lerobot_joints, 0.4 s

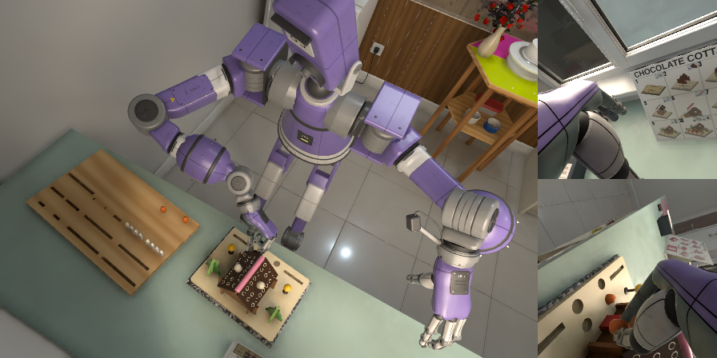R joints 104 36 -108 129 25 -42 11, 397 41 88, 54 8 -84, -12 99 1, 3, tips 15 34 124, 16 59 126, 7 45 63, -10 42 56. L joints 100 69 -31 109 62 -115 50, 463 399 396, 0 0 -100, -86 -50 0, 96, tips 15 12 123, 21 -106 124, 4 -106 125, -13 -107 122. Torso joints 435. Base. Camera 802 145 1057, -55 -16 -82, -47 87 14
{"right_j1.pos": 103.5, "right_j2.pos": 36.3, "right_j3.pos": -108.5, "right_j4.pos": 128.9, "right_j5.pos": 25.0, "right_j6.pos": -41.9, "right_j7.pos": 11.2, "right_grip.pos": 3, "right_thumb_x.pos": 15.1, "right_thumb_y.pos": 33.7, "right_thumb_z.pos": 124.5, "right_index_x.pos": 15.6, "right_index_y.pos": 58.8, "right_index_z.pos": 125.7, "right_middle_x.pos": 6.8, "right_middle_y.pos": 44.9, "right_middle_z.pos": 62.9, "right_ring_x.pos": -10.0, "right_ring_y.pos": 42.3, "right_ring_z.pos": 56.1, "left_j1.pos": 100.0, "left_j2.pos": 68.5, "left_j3.pos": -31.4, "left_j4.pos": 109.5, "left_j5.pos": 61.9, "left_j6.pos": -114.5, "left_j7.pos": 49.8, "left_grip.pos": 100, "left_thumb_x.pos": 15.1, "left_thumb_y.pos": 12.0, "left_thumb_z.pos": 123.1, "left_index_x.pos": 21.1, "left_index_y.pos": -105.7, "left_index_z.pos": 124.2, "left_middle_x.pos": 4.0, "left_middle_y.pos": -106.2, "left_middle_z.pos": 125.3, "left_ring_x.pos": -12.5, "left_ring_y.pos": -106.9, "left_ring_z.pos": 121.5, "t1.pos": 435.3, "forward.pos": 0.0, "left.pos": 0.0, "turn_left.pos": 0.0}

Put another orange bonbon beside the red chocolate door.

{"right_j1.pos": 98.1, "right_j2.pos": 35.2, "right_j3.pos": -110.2, "right_j4.pos": 124.7, "right_j5.pos": 17.9, "right_j6.pos": -39.6, "right_j7.pos": 12.5, "right_grip.pos": 0, "right_thumb_x.pos": 17.0, "right_thumb_y.pos": 47.1, "right_thumb_z.pos": 120.5, "right_index_x.pos": 18.4, "right_index_y.pos": 45.7, "right_index_z.pos": 121.5, "right_middle_x.pos": 6.8, "right_middle_y.pos": 44.9, "right_middle_z.pos": 62.7, "right_ring_x.pos": -10.0, "right_ring_y.pos": 42.3, "right_ring_z.pos": 56.0, "left_j1.pos": 100.0, "left_j2.pos": 68.6, "left_j3.pos": -31.4, "left_j4.pos": 109.5, "left_j5.pos": 62.0, "left_j6.pos": -114.5, "left_j7.pos": 49.9, "left_grip.pos": 100, "left_thumb_x.pos": 15.1, "left_thumb_y.pos": 12.0, "left_thumb_z.pos": 123.1, "left_index_x.pos": 21.1, "left_index_y.pos": -105.7, "left_index_z.pos": 124.2, "left_middle_x.pos": 4.0, "left_middle_y.pos": -106.2, "left_middle_z.pos": 125.3, "left_ring_x.pos": -12.5, "left_ring_y.pos": -106.9, "left_ring_z.pos": 121.5, "t1.pos": 435.4, "forward.pos": 0.0, "left.pos": 0.0, "turn_left.pos": 0.0}
